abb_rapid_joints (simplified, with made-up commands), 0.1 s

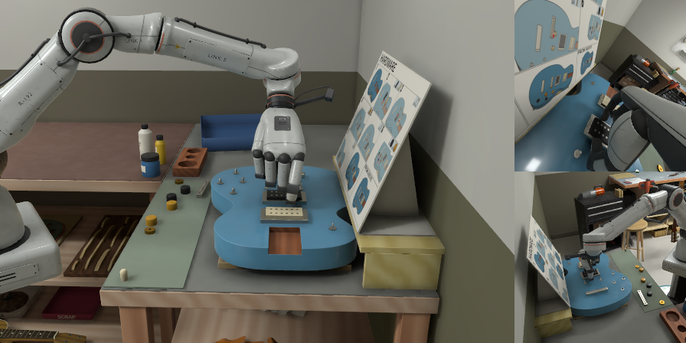R joints 19 40 68 -67 103 81, 625 -334 65, 0 1 -100, -58 -81 -1, 28, tips 23 32 156, 24 99 157, 9 64 89, -15 61 79, -32 59 72. Torso joints 429. Base. Camera -5 -1145 512, 52 78 -35, 83 -56 0
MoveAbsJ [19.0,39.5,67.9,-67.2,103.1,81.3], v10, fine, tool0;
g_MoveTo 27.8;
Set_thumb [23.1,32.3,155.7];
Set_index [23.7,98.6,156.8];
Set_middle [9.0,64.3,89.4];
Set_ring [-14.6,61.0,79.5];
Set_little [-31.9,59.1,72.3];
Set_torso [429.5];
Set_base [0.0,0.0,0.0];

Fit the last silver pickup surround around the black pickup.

MoveAbsJ [19.0,39.6,67.9,-67.1,103.0,81.3], v10, fine, tool0;
g_MoveTo 28.6;
Set_thumb [22.1,31.3,156.7];
Set_index [23.7,99.6,156.8];
Set_middle [9.0,64.4,89.3];
Set_ring [-15.0,60.7,79.7];
Set_little [-31.3,59.1,72.2];
Set_base [0.0,-0.1,0.0];
